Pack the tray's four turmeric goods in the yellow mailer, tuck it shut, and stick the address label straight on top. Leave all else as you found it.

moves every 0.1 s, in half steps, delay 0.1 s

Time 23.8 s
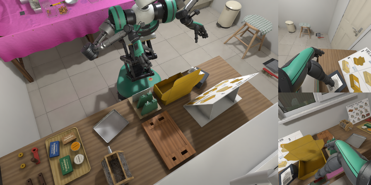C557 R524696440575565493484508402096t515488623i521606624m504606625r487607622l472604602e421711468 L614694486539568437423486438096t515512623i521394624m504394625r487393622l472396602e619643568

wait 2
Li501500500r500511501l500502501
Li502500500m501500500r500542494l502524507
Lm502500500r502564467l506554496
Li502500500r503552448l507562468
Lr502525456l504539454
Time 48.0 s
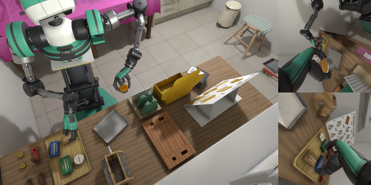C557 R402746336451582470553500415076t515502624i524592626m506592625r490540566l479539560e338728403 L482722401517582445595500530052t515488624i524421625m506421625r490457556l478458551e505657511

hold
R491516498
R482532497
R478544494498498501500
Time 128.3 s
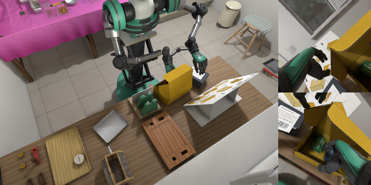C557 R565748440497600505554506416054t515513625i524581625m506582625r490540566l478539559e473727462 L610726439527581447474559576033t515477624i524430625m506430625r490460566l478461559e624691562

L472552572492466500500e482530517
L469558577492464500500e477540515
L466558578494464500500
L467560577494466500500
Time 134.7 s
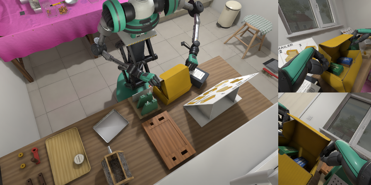C557 R540738417566561456550421464000t515543624i524550625m506551625r490541560l479540555e429731497 L591739449461574446497558582000t515459624i524450625m507450625r490459560l479460554e620694574

R476474496
R477450498t501504499i499499500
R481424499501502502500t500496500i501506501m500506501r500500502l500500501
R487406497501504504500t500481501i502519502m500515501r500500503l500500503
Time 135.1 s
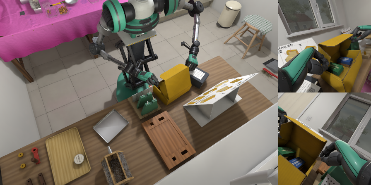C557 R535733416566562456550421464000t515543624i524551625m506551625r490541560l479540555e426729498 L591739449461574446497558582000t515459624i524450625m507450625r490459560l479460554e620694574

R503400495504508507500t500473501i502528501m500524501r500500504
R524406496507512509500t500474500i499520500m500520500l500500503e603534497
R551428513511518511500i498514498m500516499r500500502e608526487
R576456533514522515500r500500502e611518488
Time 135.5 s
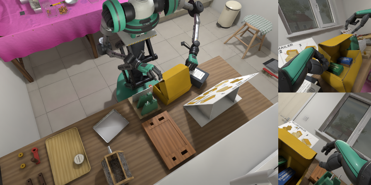C557 R536712416560566455551425459040t515519625i526575627m506573626r490541564l478540558e442735501 L590739449461574446497558582000t515459624i524450625m507450625r490459560l479460554e620694574

R586478547514524515500e602508495
R588496555513524515500r500499501l501499501e587502493
R588502555511522516500e575496479
R583504552510520514500e571492464
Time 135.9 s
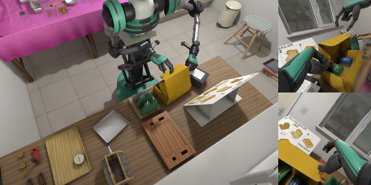C557 R553707425545576454551435443054t515512625i524581625m506581625r490541566l478540559e463737499 L591739449461574446497558582000t515459624i524450625m507450625r490459560l479460554e620694574

R565502540509516510500e558490463
R545502527506512507500e541490470
R523500514503506503500e522492482
hold
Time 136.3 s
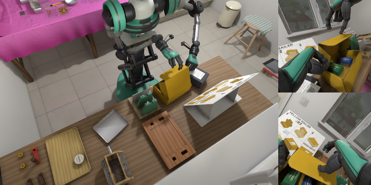C557 R567708434533582454548443433054t515512625i524581625m506581625r490540566l479539560e476736492 L591739449461574446497558582000t515459624i524450625m507450625r490459560l479460554e620694574

hold
hold
hold
hold
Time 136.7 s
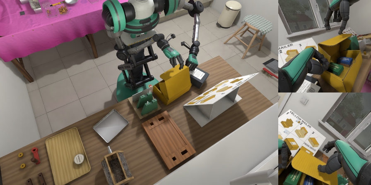C557 R568708435532583454548444432054t515512625i524581625m506581625r490540566l479539560e477735492 L591739449461574446497558582000t515459624i524450625m507450625r490459560l479460554e620694574

R496510501500498500500e483502484
R494524502e466504468
R494532502502498499500e461502463
R496534501e463500465
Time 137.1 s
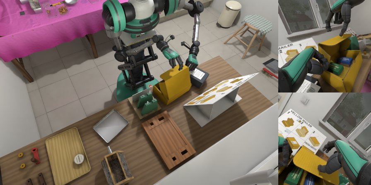C557 R567711435532583454548444433054t515512625i524581625m506581625r490540566l479539560e473736488 L591739449461574446497558582000t515459624i524450625m507450625r490459560l479460554e620694574

R495532504502498501500e466498468
R494532510e469496469 L501500502
R492530510502500501500e471496469 L510498506
R494532508503500503500e473494470 L523496508
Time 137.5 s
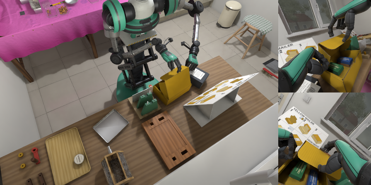C557 R566718437532584456549445432053t515513625i524581625m506581625r490540566l479539560e466735481 L591739449461574446497558582000t515459624i524450625m507450625r490459560l479460554e620694574

R495528505503500503500e479494477 L541494491500508494500
R497532503505500503500e483496484 L555494466501518487500
R501528496m500501502e492498492 L563494441502524485500
L558492424503526482500
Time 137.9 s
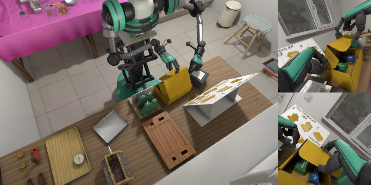C557 R564723439531585457550447432053t515512625i524581625m506581624r490540566l479539560e461734476 L600737446461577449507558581000t515459624i524450625m507450625r490459560l479460554e621692571

L538488411503524481500e503522399
R500502500 L512492408501524481500e495524391
Rm501500501 L487508414501524481500
L470524421501526481500
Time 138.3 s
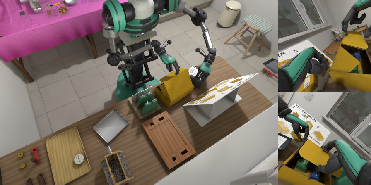C557 R565724438531585457550447431054t515512625i524581625m506583625r490540566l479539560e460734476 L606737427462583458530554579000t515459624i524450625m507450625r490459560l479460554e623696549

L459542435501526481500
Rm500499501 L452552447501528481500
Rm500499501 L450556454501528481500
L451556458502526483500
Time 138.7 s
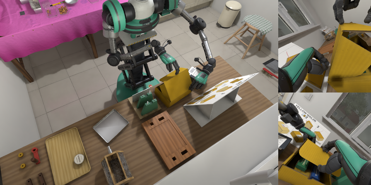C557 R565724438531585457550447431054t515512625i524581625m507582626r490540566l479539560e460734476 L597746414466588467553547571000t515459624i524450625m507450625r490459560l479460554e617700528

Rm500499500 L459550470500520485500
L467548480501514489500
L480522489500508494500t501490497i499503499m499504498r500500501l500500501
Rm500502501 Lt501489496i499504498
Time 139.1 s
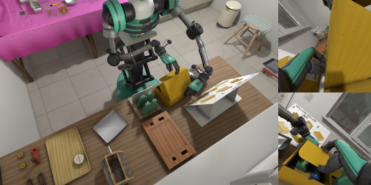C557 R565724438531585457550447431053t515512625i524581625m506579625r490540566l479539560e461734476 L590755408470591472566541563000t515459624i523451625m507450625r490459560l479460554e608701514

Lt502488496m499505497
Rm500503501 Lt502488496i499504498m500506497
L497504503t502487495i499505498m500506497
R501504498500500500500m501504501 Lt502486495i498505498
R503506495492500494500 Lt502485494i498506497m499507496r500499499
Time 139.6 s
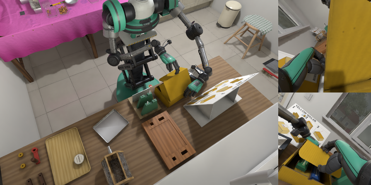C557 R565724438531585457550447431053t515512625i524581625m506579625r490540566l479539560e460734476 L590755408471591472567541562000t515457624i523451625m507451625r490459561l478460555e608701513

R505508495482500486500 Lt502484494l500500499
R503512495474500482500m500504501 Lt502483493i498507497m499508496
R501514498472500481500t500497500i500503500m500507501 Lt503482493i498508497
R501512498472500481500t500490500i500508500m500513501 Lt503481492m499509495
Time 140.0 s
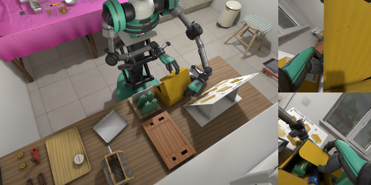C557 R565725437538576447544435438053t515512625i524581625m506581625r490540566l479539560e456735477 L590755408471591472567541562000t515457624i523451625m506451625r490458560l478460555e608701513

R502508499474500482500t500489499m500513500 Lt503480491i498509496r499500499
R502504499482498486500t500494500 Lt502483493i498508496m498508495
R502498499490498492500t500499500i500502500m500501500
R503494497498500499500m500496500 Lt502480491i496510496m498509495
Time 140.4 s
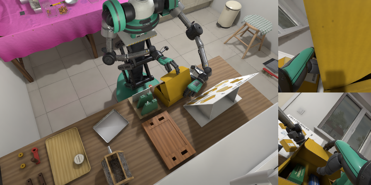C557 R566726436547560435535420451074t515503624i524589625m507595625r490540566l479539560e450735478 L589755408471591472567541562000t515456624i524451625m507451625r490458560l478460554e608701513

R505494495505500503500m500495500 Lt503477489i496511495m500511494l501500499
R506498492513500509500m500496500e516498489 Lt504477488i496512494r500500499
R508500490521500515500 Lt504480490i497512495m501510495r500499497l501499498
R507504488526500518500 Lt502491495i498507497m502503498l500499498
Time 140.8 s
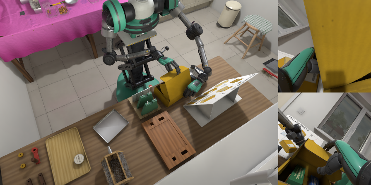C557 R567725435546563437537422449071t515504625i524590625m507591625r490540566l479539560e452735477 L589755408471591472567541562000t515452622i524450625m503454623r490458559l478460554e608701513

R509514487529500521500t500502500i500496500m500499500 Lt500501500i498502500m502498501l500499498
R508522485529500523500t500504500i500493500m500499500 Lt499505501i499500500m502496502r500499498l500499498
R510530485529500523500i500497501m500499501 Lr500500501l501500500
R510538485526500520500t500504500m500499501e526494482 Ll501501502
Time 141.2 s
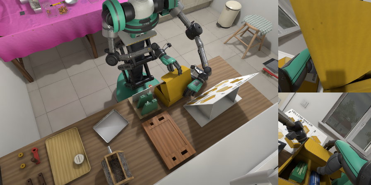C557 R568723434538577448545436438073t515505625i524593624m506594624r490540566l479539560e459734476 L589755408471591471566541563000t516453622i525448626m505454623r490457557l478458551e607701513

R508546485521500517500t500504500e516492477 Lt500489495i498508496m500503498r500501503l501501503
R509550487517502516500i500495501e510492476 Lt502476487i495514493m499509494
R507552488517502516500t500503500i500494502m500497503e509492481 L501502504501502502500t503471483i494517491m499512492r500500499l500500499
R506554486517500516500t500503500i500491502m500494503 Lt504471483i495518491r500499498
